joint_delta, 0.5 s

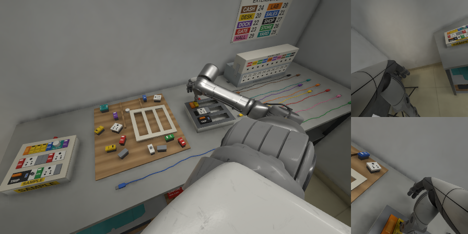R joints -15 60 14 106 36 -65 43, 459 -698 86, 3 -2 -100, 81 -58 4, 74, tips 11 6 134, 25 96 136, 7 96 135, -11 43 70. L joints 35 137 -59 133 102 -19 19, 407 561 310, 0 0 -100, -100 0 0, 104, tips 9 10 133, 25 -112 135, 6 -113 135, -11 -113 131. Torso joints 783. Base. Head -52 46. Camera 103 -65 643, 42 -55 -72, -79 -61 0

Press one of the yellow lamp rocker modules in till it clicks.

R510480479475475524495501t500499500i500501500m500501500r500500500 L497499504501495499506500 B500500500 E501500
